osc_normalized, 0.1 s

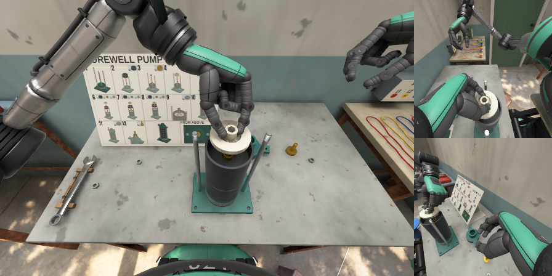R 403 -292 315, -30 45 -84, 82 57 0, 16, tips 16 31 124, 24 62 126, 6 63 125, -10 40 66, -21 39 60. L 306 -40 277, -53 -16 -84, -30 96 1, 7, tips 16 -32 124, 15 -63 125, 7 -45 63, -10 -43 56, -22 -42 51. Base. Head 0 45. Camera 124 0 475, 63 0 -77, 0 -100 0

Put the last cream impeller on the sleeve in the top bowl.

[0.000, 0.000, 0.000, 0.000, 0.000, 0.000, 0.67, 0.000, 0.000, 0.000, 0.000, 0.000, 0.000, 0.000, 0.000, 0.000, 0.000, 0.000, 0.000, 0.000, 0.000, 0.000, -0.004, -0.001, -0.010, 0.000, 0.000, 0.000, 1.00, 0.000, 0.000, 0.000, 0.000, 0.000, 0.000, 0.000, 0.000, 0.000, 0.000, 0.000, 0.000, 0.000, 0.000, 0.000, 0.000, 0.000, 0.000, 0.000, 0.000]
